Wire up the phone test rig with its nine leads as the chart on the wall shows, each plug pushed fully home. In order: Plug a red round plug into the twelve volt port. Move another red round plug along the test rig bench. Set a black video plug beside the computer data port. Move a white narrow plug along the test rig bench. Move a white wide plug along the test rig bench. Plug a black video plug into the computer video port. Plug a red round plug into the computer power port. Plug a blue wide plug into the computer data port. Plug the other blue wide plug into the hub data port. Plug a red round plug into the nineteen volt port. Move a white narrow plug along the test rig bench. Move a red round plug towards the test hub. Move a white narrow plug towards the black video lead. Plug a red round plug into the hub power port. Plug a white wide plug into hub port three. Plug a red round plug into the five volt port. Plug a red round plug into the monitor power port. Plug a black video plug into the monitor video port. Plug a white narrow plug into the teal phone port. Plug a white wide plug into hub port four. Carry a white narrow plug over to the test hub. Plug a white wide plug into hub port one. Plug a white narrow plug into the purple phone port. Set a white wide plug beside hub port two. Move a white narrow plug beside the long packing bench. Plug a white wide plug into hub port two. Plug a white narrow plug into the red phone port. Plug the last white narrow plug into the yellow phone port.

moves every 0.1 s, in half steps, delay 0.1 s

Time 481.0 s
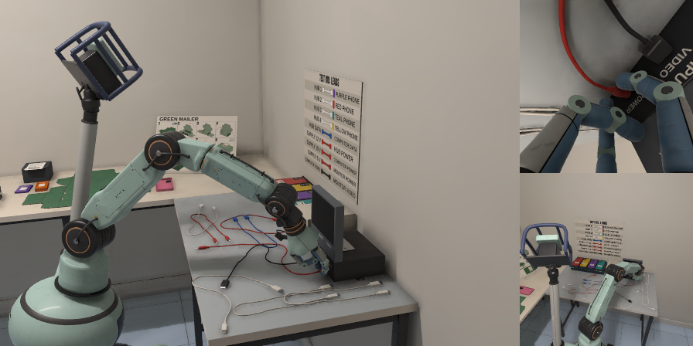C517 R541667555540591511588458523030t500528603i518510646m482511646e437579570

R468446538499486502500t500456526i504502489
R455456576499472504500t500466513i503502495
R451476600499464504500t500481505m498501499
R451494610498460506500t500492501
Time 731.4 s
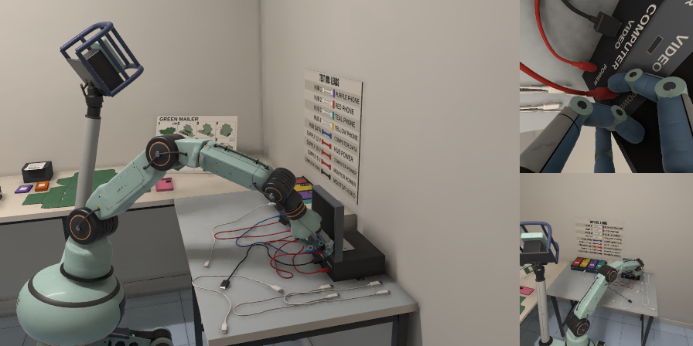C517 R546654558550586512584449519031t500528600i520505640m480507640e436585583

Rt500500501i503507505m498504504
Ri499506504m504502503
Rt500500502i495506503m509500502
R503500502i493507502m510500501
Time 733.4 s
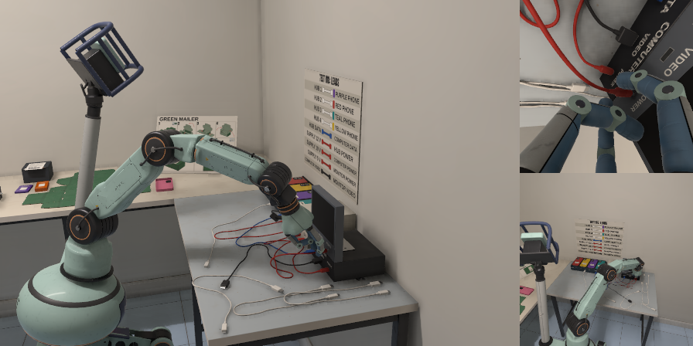C517 R537652556541590510588457522032t500528603i519510646m481510647e433581584

Ri499500500
hold
Ri496498500m504499500
Ri491495500m510495499
Ri491495500m510494499
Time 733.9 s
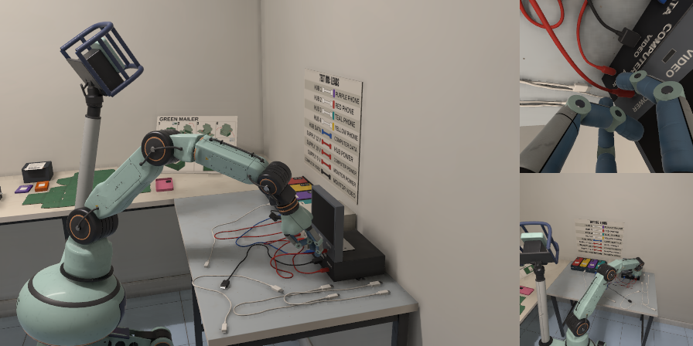C517 R537652556541591510588458522028t500528603i517509646m483510647e433581584

Ri490494498m511494498
Ri492496498m507496498
Ri494497498m505497498
hold
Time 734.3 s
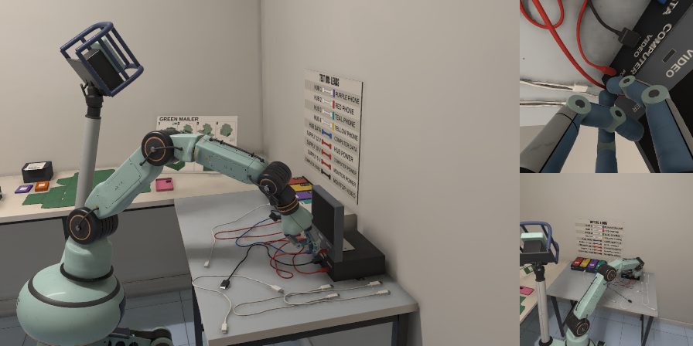C517 R537652556541591510588458522014t500528603i508504646m493504646e433581584

Rt500500499
Rt500500498
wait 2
R500500500
R504500501t500500501
R509502501t500500502
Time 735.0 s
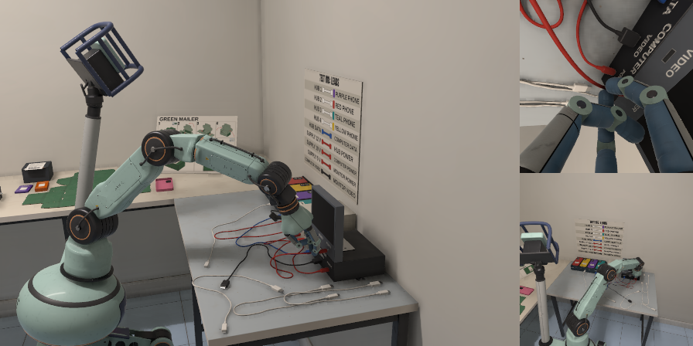C517 R537652556541591510588458522014t500528601i508503646m493503646e433582584

R509502501i496499498
R509504501
R510502503
R513502502t500500498
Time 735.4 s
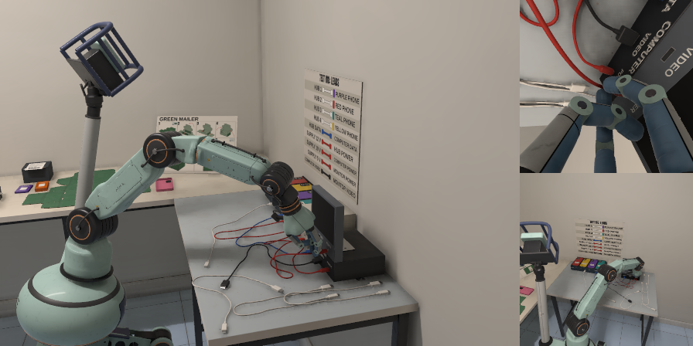C517 R539653556541591510588458522013t500528603i508500645m493500645e434583583

R513500502
R512500504
R512498504
R513500502i495506499m503505500
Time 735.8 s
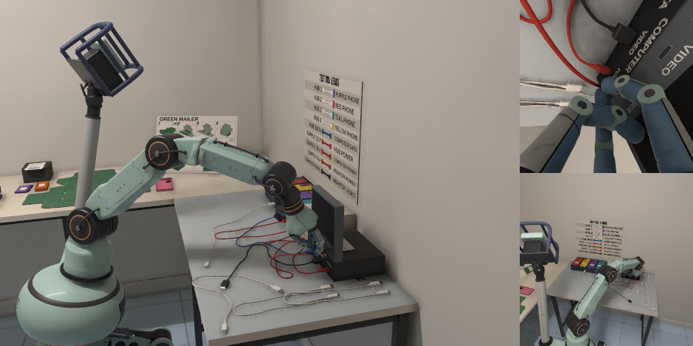C517 R540652557541591510588458522012t500528601i507498644m494498644e436585583

R515500503t500500501i492511499m506509500
R517500504m506513500
R502502501500500500500t500500502m506513501
Rt500500501i494513501m505513501
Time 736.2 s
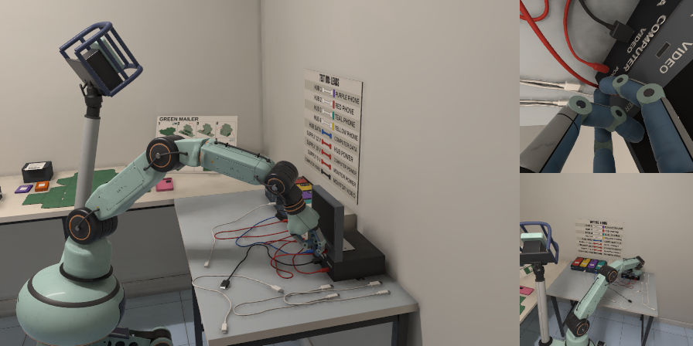C517 R541652557540591510588459522011t500528602i506500645m494501644e436585583

Ri492512500m507512500
Rt500500498i489510498m509511498
hold
hold
R504500501501500498500i498499499m503498499
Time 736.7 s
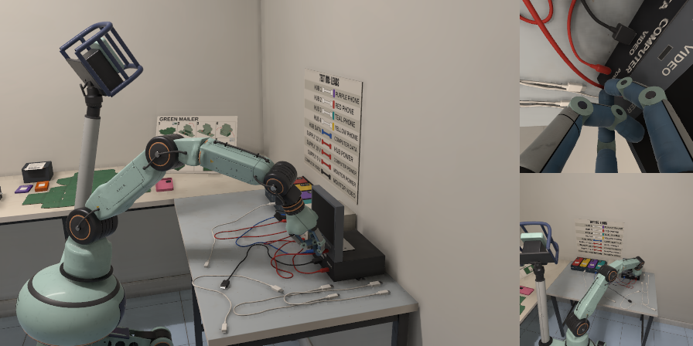C517 R540653557540591510588459522012t500528601i505503646m494504645e436585583

R500500500i497498497m505497497
Rt500500501i495497496m507495496
R498502499i496499497m509496495
Rt500500502i497500499m505499498
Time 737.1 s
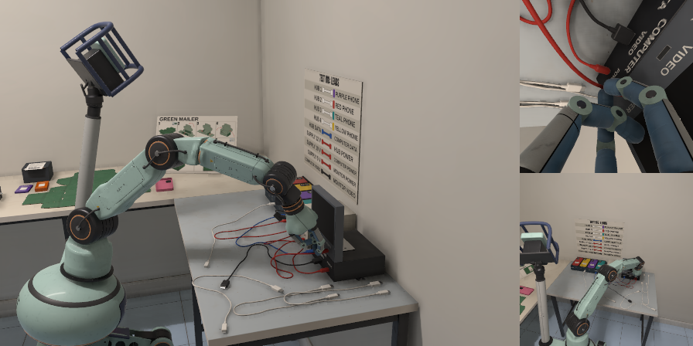C517 R540653557540591510588458522011t500528601i506502645m494502645e435584583

Ri497500499m502500499
hold
Rt500500498i497499499
R500500500i509506501m492505501
hold
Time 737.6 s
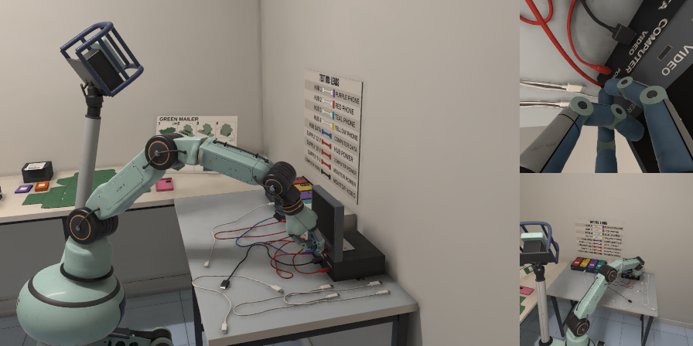C517 R540653557541591510588458522012t500528601i506503645m494503645e435584583

Ri509506501m491506501
Ri510506501m492505501
Rt500500501i508505501
Ri503502501
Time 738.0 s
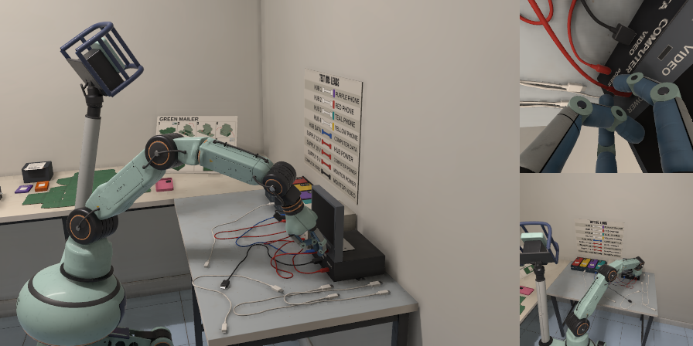C517 R540653557540591510588458522029t500528601i518510646m484509646e435584583

Rt500500501
Rt500500501i498499500
hold
Ri499499500
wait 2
R494476498t500484515i504502488m496502488
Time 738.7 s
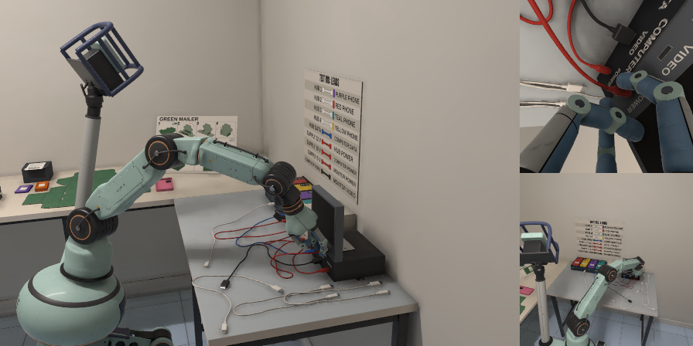C517 R540653557541591510588458522031t500529602i518511647m482511647e435584583

R482456497500504500500t500457528i507504488m493504488
R452456495500528503500t500451526i505503489m495503489
R426472494499556504500i503502495
R416492494500570507500t500481506
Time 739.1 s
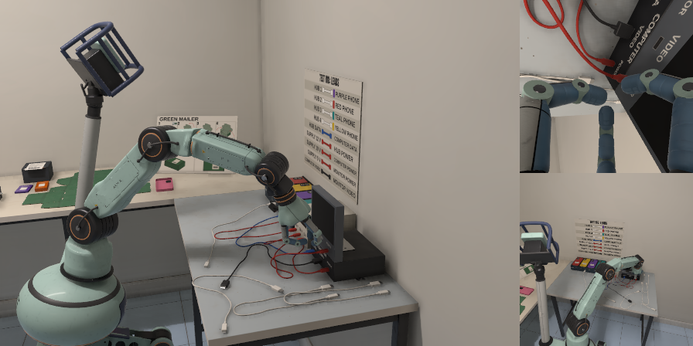C517 R530645555541591502591459503032t500481631i523513633m477513633e426574587

R417512495501574508500
R421522493501576508500t500497501
R425520495501578508500t500499499
R429518496503578510500t500500499
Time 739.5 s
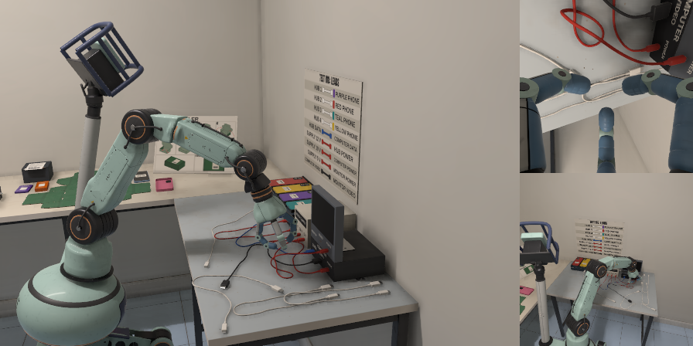C517 R513648553532593482580464453037t500473633i523513633m477513633e415566594

R427520495504580508500
R429522493505580506500
R429520493505578506500
R429520493507578505500
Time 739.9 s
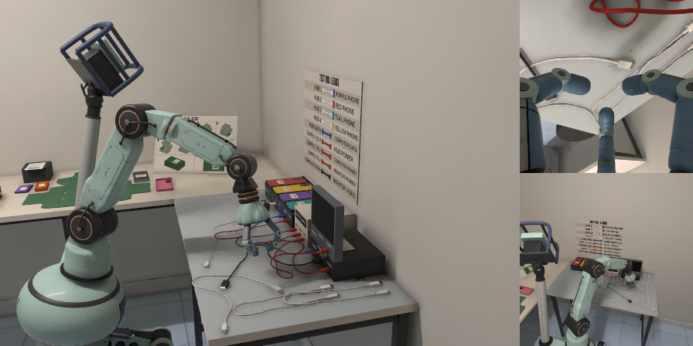C517 R497652552514595473541469414037t500473633i523513633m477513633e411564597

R424522493507578505500
R421522490508572503500
R423522491506566502500
R434518492504552501500
